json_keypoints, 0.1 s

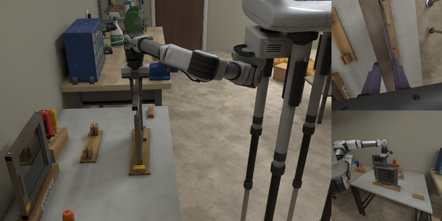R 702 -24 292, 0 1 -100, -100 1 0, 22. Base. Camera 630 1258 852, -4 -89 -45, -100 5 -1
{"arm": {"points": [701.2, -24.9, 412.2, 722.4, -24.5, 292.2, 680.9, -24.0, 292.1]}, "base": [0.0, 0.0, 0.000]}

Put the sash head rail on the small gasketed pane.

{"arm": {"points": [699.2, -23.7, 407.2, 709.3, -23.4, 287.2, 688.6, -23.3, 287.3]}, "base": [0.1, -0.1, 0.000]}
